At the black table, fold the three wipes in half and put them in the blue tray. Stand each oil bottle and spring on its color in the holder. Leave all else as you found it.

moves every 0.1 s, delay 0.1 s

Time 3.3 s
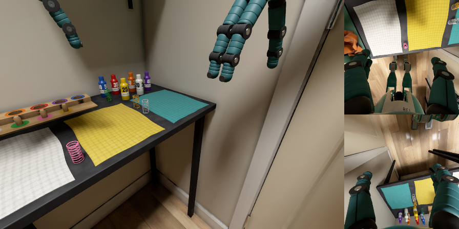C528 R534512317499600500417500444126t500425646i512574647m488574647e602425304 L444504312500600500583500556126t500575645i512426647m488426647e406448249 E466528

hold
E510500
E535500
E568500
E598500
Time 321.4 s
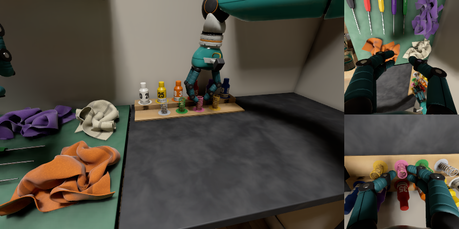C528 R523545364493600503403494476023t500479646i512520646m488519647e581483310 L440513301493594534483466592030t500524645i512476646m488477646e380442247 E486529

R500488499
R500490499
R500494500
hold
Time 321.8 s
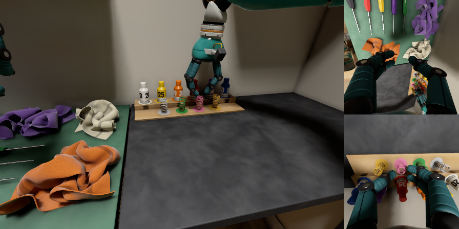C528 R523539363493600503403494476023t500479646i512520646m488519647e582479310 L440513301493594534483466592030t500524645i512476646m488477646e380442247 E486529

hold
hold
R501498495t500492500i500508500m500509500
R501495491t500483500i500517500m500517500
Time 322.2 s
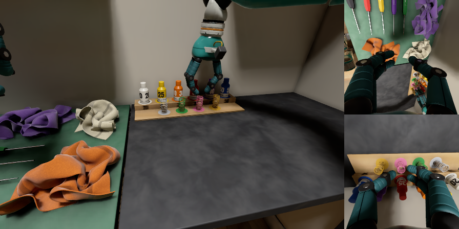C528 R523539363493600503403494476023t500479646i512520646m488519647e582479310 L440513301493594534483466592030t500524645i512476646m488477646e380442247 E486529

R503494488t500476500i500524500m500524500
R503495485t500473500i500527500m500527500
R503495483t500476500i500524500m500525500
R504495482
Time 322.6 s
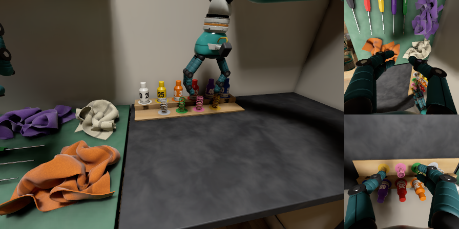C528 R524536357493600503403494476077t500452646i512546647m488546647e587478309 L440513301493594534483466592030t500524645i512476646m488477646e380442247 E486529

R506495480500500499500
R507496477501500499500
R509496476
R510497476500500499500i500501500
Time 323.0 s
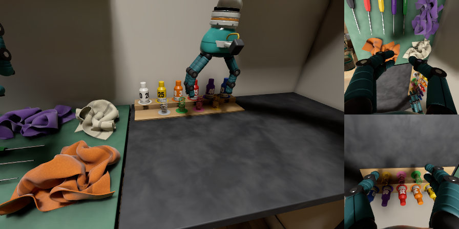C528 R527534348494600505403496476099t500441646i512557647m488558647e593477307 L440513301493594534483466592030t500524645i512476646m488477646e380442247 E486529

R512497475500500499500
R513497475
R514496476501500499500
R514496478
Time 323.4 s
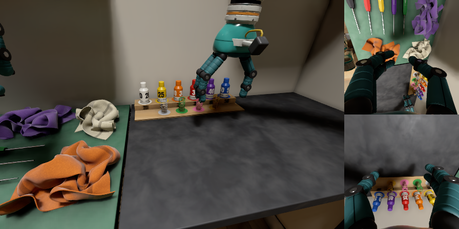C528 R532533337495600506403497476100t500441646i512558647m488558647e602476302 L440513301493594534483466592030t500524645i512476646m488477646e380442247 E486529

R514495480
R515495481500500499500
R516494482
R518493484e517486487
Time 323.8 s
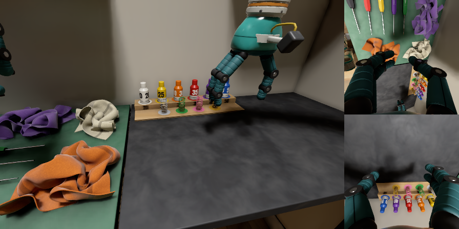C528 R539531329497600507403498476100t500441646i512558647m488558647e610473297 L440513301493594534483466592030t500524645i512476646m488477646e380442247 E486529

R518493486500500500500e517484486
R518493487501500499500
R519493488
R518494490
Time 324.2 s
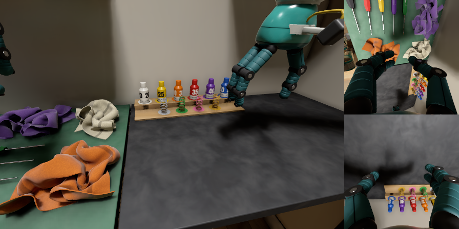C528 R547527323497600508403500476100t500441646i512558647m488558647e617466291 L440513301493594534483466592030t500524645i512476646m488477646e380442247 E486529

R517495492
R515495493
R513495494
R511496495500500499500
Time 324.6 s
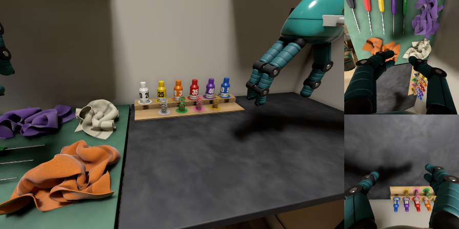C528 R554525319497600508403499476100t500441646i512558647m488558647e623461284 L440513301493594534483466592030t500524645i512476646m488477646e380442247 E486529

R506498498
hold
R500500500
hold
E497498
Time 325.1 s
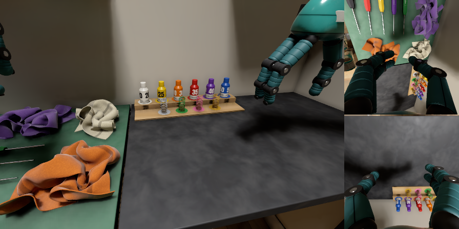C528 R556524318498600508403500476100t500441646i512558647m488558647e625458282 L440513301493594534483466592030t500524645i512476646m488477646e380442247 E486529

E480481
E451452
E421421
E405405
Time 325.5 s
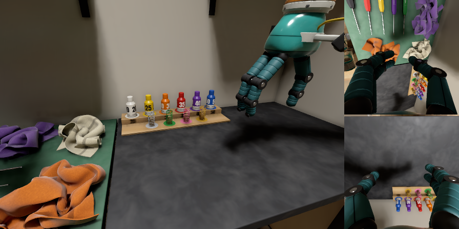C524 R550526321498600508405500469100t500441646i512558647m488558647e621460290 L435515296491594533476466591030t500524645i512476646m488477646e379444237 E479522

E410410
E435435
hold
hold
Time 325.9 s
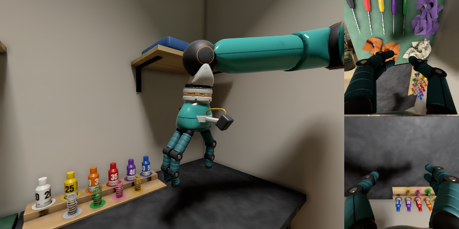C503 R511533334495600507423500436100t500441646i512558647m488558647e588468332 L414522267479594527444466575030t500524645i512476646m488477646e384451192 E459502

hold
hold
hold
hold
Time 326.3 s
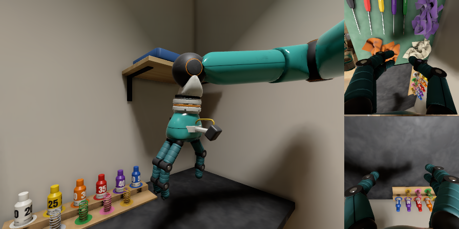C499 R505536334494600506426500433100t500441646i512558647m488558647e583470335 L411524263478594526441466573030t500524645i512476646m488477646e384453187 E457500

hold
hold
hold
hold
